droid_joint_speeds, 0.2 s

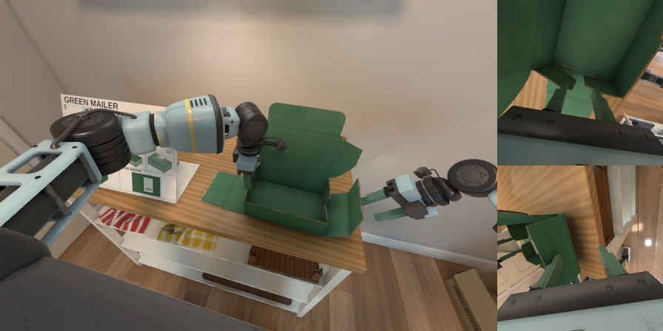R joints 86 52 -74 87 107 -67 28, 532 -228 76, 3 59 -80, -3 -80 -59, 68. L joints 104 25 -92 81 85 -85 -29, 549 124 82, 1 1 -100, -100 -7 -1, 45. Torso joints 462. Base. Head 15 44. Camera 156 21 533, 70 19 -69, 26 -97 0

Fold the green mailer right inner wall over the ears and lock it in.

[-0.35, -0.14, 0.19, -0.13, 0.32, 0.32, -0.33, 0.38, 0.00, 0.00, 0.00, 0.00, 0.00, 0.00, 0.00, 0.58, 0.000, 0.000, 0.000, 0.00, 0.00, 0.00]
